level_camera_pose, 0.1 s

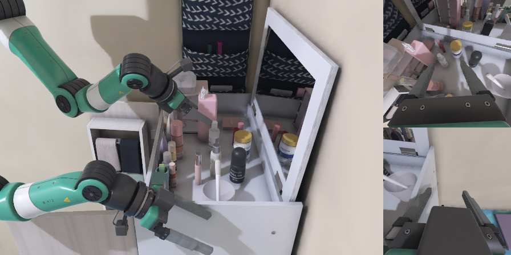R 28 515 443, 84 54 -2, -2 0 -100, 80. L 23 405 751, 59 67 45, 50 13 -86, 67. Base. Camera 1707, 0 51 86, 100 0 0
R507629361584554498498500400080 L506601438559567545550513414067 B500500500

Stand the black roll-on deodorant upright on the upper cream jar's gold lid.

R507629361584554499498500400080 L511605437543587526552500415067
